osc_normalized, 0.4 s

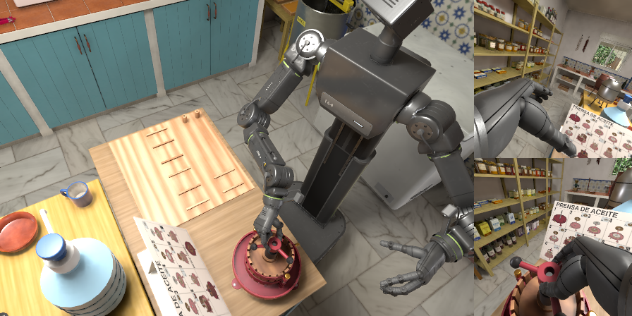R 536 115 1031, 5 60 -80, 100 -7 1, 20, tips 12 17 104, 12 61 105, 5 38 53, -8 36 47, -18 35 43. L 486 345 1277, 49 -73 -49, -86 -49 -12, 81, tips 13 10 103, 18 -89 104, 3 -89 105, -11 -90 102, -24 -88 86. Base. Camera 907 260 1960, -44 -39 -81, -73 68 6

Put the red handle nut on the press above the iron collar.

[0.003, -0.003, -0.055, 0.000, 0.000, 0.000, 0.88, 0.000, 0.000, 0.000, 0.000, 0.000, 0.000, 0.000, 0.000, 0.000, 0.000, 0.000, 0.000, 0.000, 0.000, 0.000, 0.000, 0.000, 0.000, 0.000, 0.000, 0.000, -1.00, 0.000, 0.000, 0.000, 0.000, 0.000, 0.000, 0.000, 0.000, 0.000, 0.000, 0.000, 0.000, 0.000, 0.000, 0.000, 0.000, 0.000, 0.000]
